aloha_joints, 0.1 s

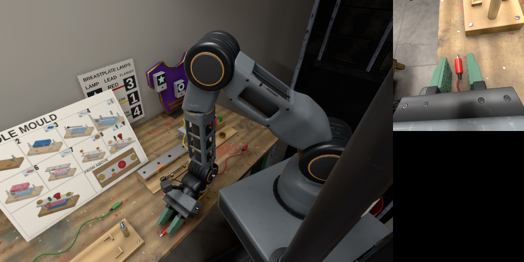R joints -45 50 133 113 61 -2, 196 349 23, -34 80 -50, 92 39 -1, 28. Torso joints 575. Base. Camera -120 401 618, 70 -34 -63, -45 -89 -2
[-0.783, 0.868, 2.316, 1.970, 1.063, -0.038, 0.30, 0.575, 0.000, 0.000, 0.000]

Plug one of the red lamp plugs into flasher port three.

[-0.785, 0.874, 2.313, 1.972, 1.059, -0.035, 0.00, 0.575, 0.000, 0.000, -0.001]
